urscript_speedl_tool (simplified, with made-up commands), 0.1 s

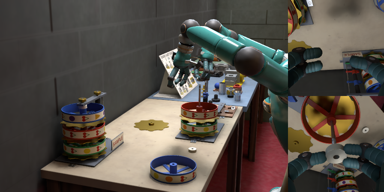R 241 344 1644, -24 96 -16, 32 -7 -94, 23, tips 0 -22 129, 12 19 130, -12 17 131. L 120 334 1477, -22 97 14, -52 0 -86, 40, tips 0 29 129, 12 -28 130, -12 -28 131. Base. Camera 597, 0 24 97, 100 1 0

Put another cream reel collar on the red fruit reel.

right: speedl(in_tool([0.006, -0.004, 0.024, 0.00, 0.00, 0.00]), a=5)
right: rq_move(238)
right: set_thumb([0.000, 0.000, 0.000])
right: set_index([0.000, 0.000, 0.000])
right: set_middle([0.000, 0.000, 0.000])
left: speedl(in_tool([0.000, 0.000, 0.000, 0.00, 0.00, 0.00]), a=5)
left: rq_move(173)
left: set_thumb([0.000, 0.000, 0.000])
left: set_index([0.000, 0.000, 0.000])
left: set_middle([0.000, 0.000, 0.000])
set_base([0.000, 0.000, 0.00])
